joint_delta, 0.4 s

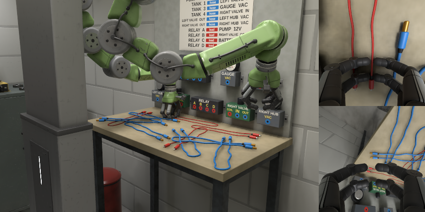R joints 49 -26 73 67 151 141 -40, 405 -418 179, 33 24 -91, -58 82 0, 13, tips 18 -15 130, 18 14 130, -18 15 130, -18 -14 130. L joints -5 16 22 52 32 -103 45, 580 155 -3, 8 1 -100, -99 -13 -8, 6, tips 18 11 130, 18 -11 130, -18 -11 131, -18 11 130. Torso joints 821. Base. Camera -512 -889 395, 68 70 -21, 72 -69 0

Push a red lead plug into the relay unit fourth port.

R499501500499499500501501t500500500i500501500m500500500r500499500 L501503496497498504498494t500495501i500508500m500500500r500499501 B500500500
